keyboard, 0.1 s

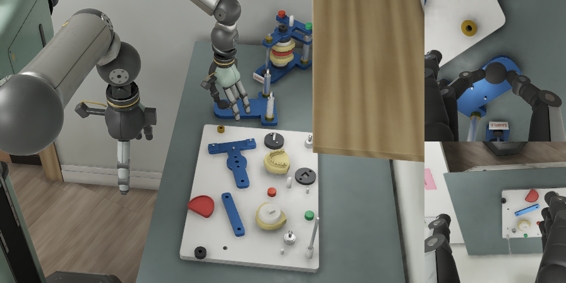R -163 844 823, 0 100 0, 9 0 100, 126, tips 0 -75 145, 23 74 147, 0 74 147, -23 74 147. L 29 1150 1359, -1 100 1, -74 -2 68, 27, tips 0 24 145, 23 -78 145, 0 -21 146, -23 -78 145. Base. Camera 1223, 0 70 72, 100 0 0

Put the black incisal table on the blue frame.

L> f4 w10 x15
